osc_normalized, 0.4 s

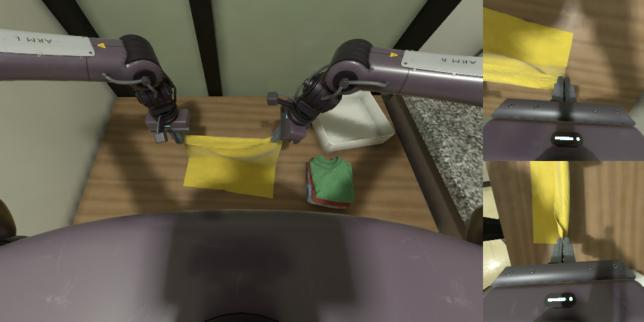R 446 -104 210, 5 34 -94, 100 -5 4, 2. L 452 201 187, 0 1 -100, -2 100 1, 1. Base. Head 0 64. Camera 118 0 722, 43 0 -90, 0 -100 0

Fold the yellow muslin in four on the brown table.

[0.169, -0.004, -0.155, 0.000, -0.087, 0.002, 0.98, 0.182, -0.008, -0.163, 0.000, 0.000, 0.000, 1.00, 0.000, 0.000, 0.000, 0.000, 0.000]
